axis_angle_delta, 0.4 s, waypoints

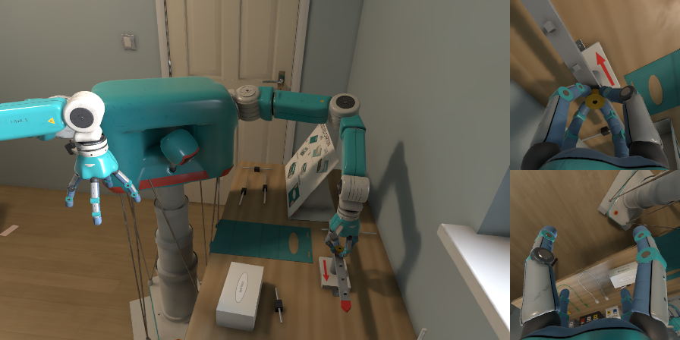R 338 -199 331, -1 0 -100, 20 98 0, 126, tips 0 -73 123, 72 0 123, 0 72 123, -72 0 123. L 475 407 110, -1 0 -100, -23 -97 0, 21, tips 0 17 123, 17 0 123, 0 -17 123, -17 0 123. Base. Camera 1049 -148 780, -79 37 -49, 39 92 5

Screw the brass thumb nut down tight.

right position: 0.0 0.0 0.0; rotation: -0.05 -1.00 0.02 0.1
left position: -0.1 0.0 0.1; rotation: 0.01 0.00 1.00 51.9; gripper: 0.6; thumb: 0.0 -1.1 -0.5; index: -1.6 0.0 -0.9; middle: 0.0 1.7 -0.8; ring: 1.7 0.0 -0.8
base: 0.0 0.0 0.0
